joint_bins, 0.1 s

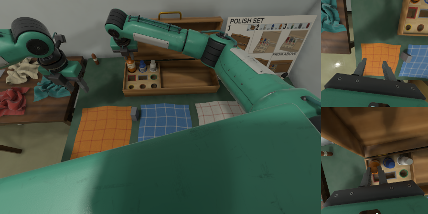R joints 71 12 -74 79 54 -93 74, 689 -6 908, 26 -6 -96, -22 -98 0, 20. L joints 92 50 -93 120 90 -88 50, 492 204 980, 0 1 -100, -34 -94 -1, 48. Torso joints 636. Base. Head -15 62. Camera 118 -15 1408, 45 -12 -89, -26 -97 0

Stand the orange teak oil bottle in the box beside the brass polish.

127 128 128 128 127 129 128 0 128 128 128 128 128 128 128 112 128 128 128 128 128 128
